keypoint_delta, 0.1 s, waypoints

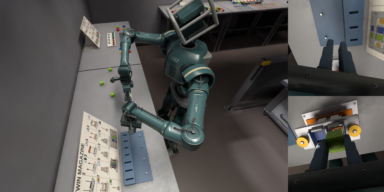R -125 723 668, 0 100 -1, -18 1 98, 29. L -76 747 403, 0 100 -2, -99 1 16, 12. Base. Camera 919, -1 74 67, 100 1 0

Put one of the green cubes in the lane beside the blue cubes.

R502512500499500504501499495 L501500499498501501498501501 B500500500
